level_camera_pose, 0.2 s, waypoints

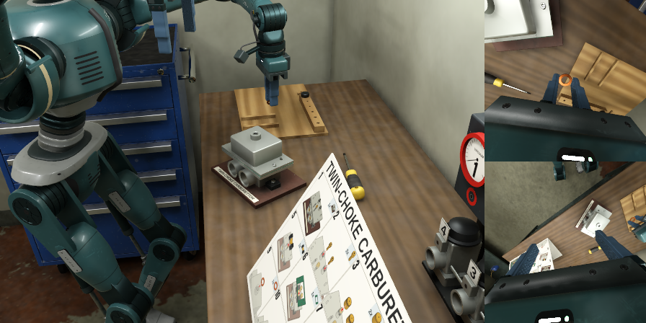R -130 263 842, 0 100 0, 26 0 96, 110. L 49 527 1119, -1 100 2, -27 -2 96, 24. Base. Camera 674, -3 54 84, 100 5 0
R468566461500600500526500596110 L512632530499600502473498596024 B500500500

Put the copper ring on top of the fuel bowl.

L508629516500600502473499596021
